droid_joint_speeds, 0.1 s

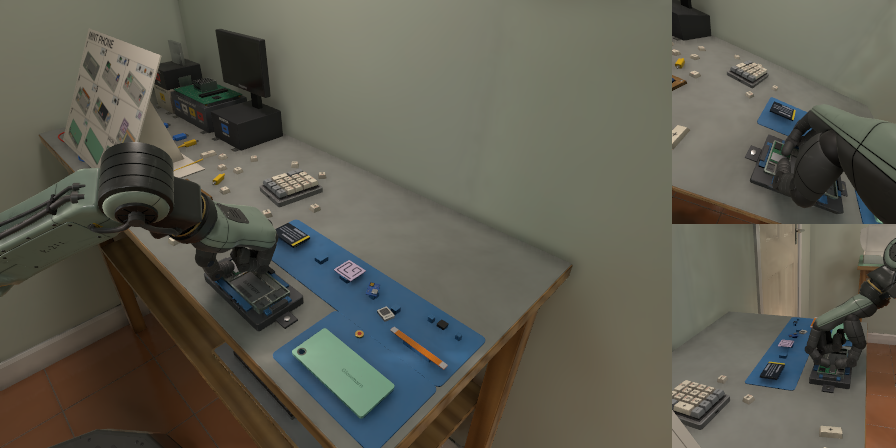R joints 57 -8 124 30 -94 -27, 374 -225 19, 3 23 -97, 95 -31 -4, 0, tips 22 43 129, 25 69 131, 8 54 76, -14 51 68. Torso joints 623. Camera 40 -660 461, 67 48 -56, 58 -82 -2

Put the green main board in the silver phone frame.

[0.00, 0.00, 0.00, 0.00, 0.00, 0.00, 1.00, 0.000, 0.000, 0.000, 0.000, 0.000, 0.000, 0.000, 0.000, 0.000, 0.000, 0.000, 0.000, 0.000]
